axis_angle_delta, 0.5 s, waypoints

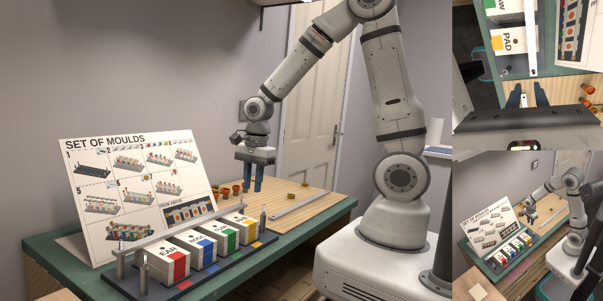R 422 81 1009, 0 1 -100, 100 2 0, 26. Base. Camera -123 848 1286, 64 -75 -18, -75 -66 6

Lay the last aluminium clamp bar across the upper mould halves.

position: -1.0 -18.4 -3.9; rotation: -1.00 -0.05 0.04 0.6
base: 0.0 0.0 0.0
